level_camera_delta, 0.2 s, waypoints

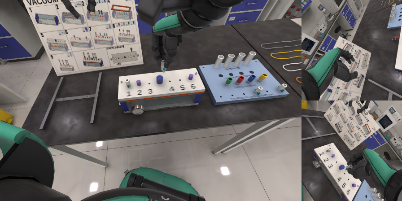R 26 227 283, 0 100 0, -51 0 86, 5, tips 15 37 124, 24 57 126, 6 56 125, -10 43 56, -22 42 51. L -210 145 433, 0 100 0, -60 0 -80, 36, tips 15 -21 124, 24 -72 125, 7 -73 125, -10 -40 66, -22 -39 59. Base. Head 17 46. Camera 1231, -4 83 56, 100 5 0

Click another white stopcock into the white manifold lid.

R462521501501501501495t502514495i498492497m500494497r500499500l501499500 L500500500500500500499t500500500i500500500m500500500r500500500l500500500
